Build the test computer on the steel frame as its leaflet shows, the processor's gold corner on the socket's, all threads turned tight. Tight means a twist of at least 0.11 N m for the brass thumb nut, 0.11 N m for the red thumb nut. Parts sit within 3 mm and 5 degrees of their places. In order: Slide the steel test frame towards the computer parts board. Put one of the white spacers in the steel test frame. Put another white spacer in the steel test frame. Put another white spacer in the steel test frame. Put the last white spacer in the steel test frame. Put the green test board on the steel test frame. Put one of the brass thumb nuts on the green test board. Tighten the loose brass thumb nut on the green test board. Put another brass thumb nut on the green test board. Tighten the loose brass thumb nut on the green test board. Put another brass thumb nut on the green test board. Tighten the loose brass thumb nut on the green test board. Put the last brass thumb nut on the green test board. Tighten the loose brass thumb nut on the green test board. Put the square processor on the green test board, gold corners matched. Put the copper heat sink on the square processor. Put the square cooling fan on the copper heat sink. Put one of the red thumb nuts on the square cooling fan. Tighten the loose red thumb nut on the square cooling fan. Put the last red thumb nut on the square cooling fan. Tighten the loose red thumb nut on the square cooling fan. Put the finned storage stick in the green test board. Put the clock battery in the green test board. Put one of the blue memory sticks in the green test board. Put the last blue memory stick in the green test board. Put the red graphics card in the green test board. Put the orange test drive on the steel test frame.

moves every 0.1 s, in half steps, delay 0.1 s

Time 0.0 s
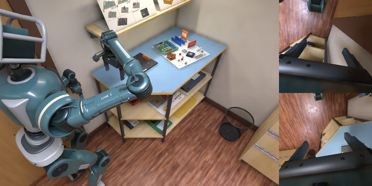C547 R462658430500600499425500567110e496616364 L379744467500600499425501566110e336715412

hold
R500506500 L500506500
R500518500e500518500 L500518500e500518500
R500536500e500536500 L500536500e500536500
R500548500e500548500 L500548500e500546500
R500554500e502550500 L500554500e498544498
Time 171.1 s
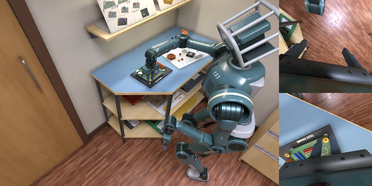C547 R514715477501600500432501427023e572664525 L538762384501600500469501405110e605733364

R500500500500378500500
R500500500500376500500
R500500500500386500500
R500500500500426500500
hold
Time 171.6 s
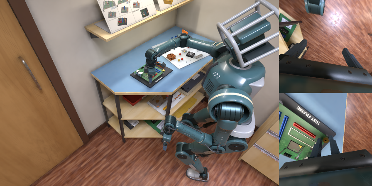C547 R514715477500600500528500404023e572663525 L538762384501600500469501405110e605733364

hold
R500500500500500498500
hold
R500500500500500500500
hold
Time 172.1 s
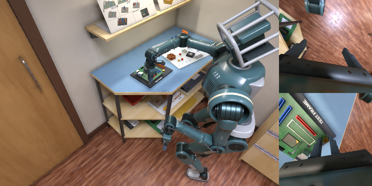C547 R514715477501600500534500406023e572663525 L538762384501600500469501405110e605733364

R500500500
R500500500500504500485
R500500500500524500500
R500500500500548500500
R500500500500582500500
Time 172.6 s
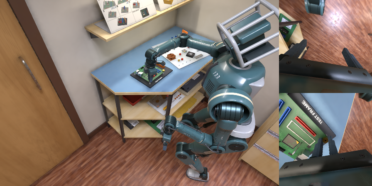C547 R514715477501600500523500403016e572663525 L538762384501600500469501405110e605733364

R500500500500608500500
R500500502500622500500
R500500502500624500500
R500500502500626500500
R500500502500626500500
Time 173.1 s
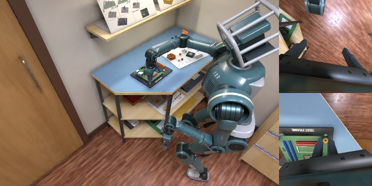C547 R514715477501600500432500427016e572664525 L538762384501600500469501405110e605733364

R500500502502626500500
R500500502502624500500
R500500502502624500500
R500500502500624500500
R500500502500626500500
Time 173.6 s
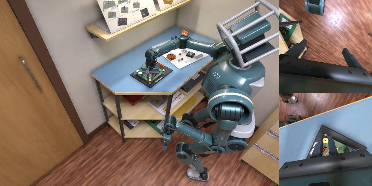C547 R514715477501600500402501518016e572666525 L538762384501600500469501405110e605733364

R502500502500626500500
R502500502502624500500
R502500502502624500500
R502500502502624500500
R502500502500626500500
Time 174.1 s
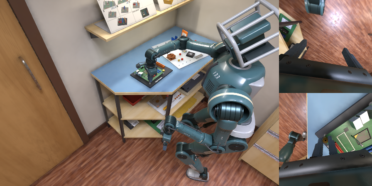C547 R514715477500600500472500596016e572668524 L538762384501600500469501405110e605733364

R502500502500626500500
R502500502500626498500
R502500502500624498500
R502500500500624500500
R502500500502624500500
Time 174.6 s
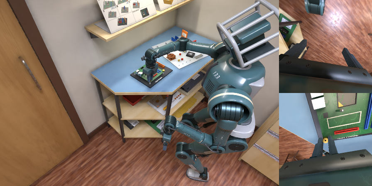C547 R514715477501600500581500558016e572671524 L538762384501600500469501405110e605733364

R502500500502624500500
R502500500500618500500
R502500500500604500500
R500500500500564500500
hold
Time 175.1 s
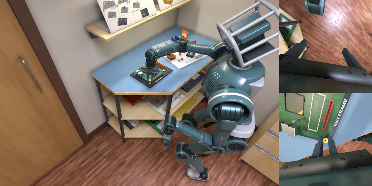C547 R514715477500600500595500469016e572673523 L538762384501600500469501405110e605733364

hold
hold
R500500500500474500510
R500500500500446500507
R500500500500414500500
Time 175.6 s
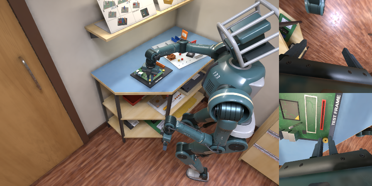C547 R514715477501600500595500470023e572673523 L538762384501600500469501405110e605733364

R500500500500392500500
R500500500500380498500
R500500500500378498500
R500498500498378500500
R500500500498378500500
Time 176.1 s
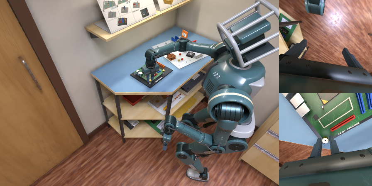C547 R514715477501600500578499563023e572670524 L538762384501600500469501405110e605733364

R500500500500378500500
R500500500500378500500
R500500500500378500500
R500500500500378500500
R500500500500376500500
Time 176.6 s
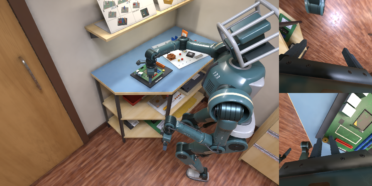C547 R514715477501600500491500600023e572668524 L538762384501600500469501405110e605733364

R500500500498376500500
R500500500498378500500
R500500500500378500500
R500500500500376500500
R500500500500376500500
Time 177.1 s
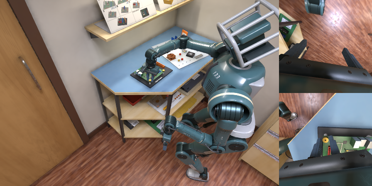C547 R514715477501600500404500527023e572665525 L538762384501600500469501405110e605733364

R500500500500378500500
R500500500500378500500
R500500500500378500500
R500498500500376500500
R500500500500376500500
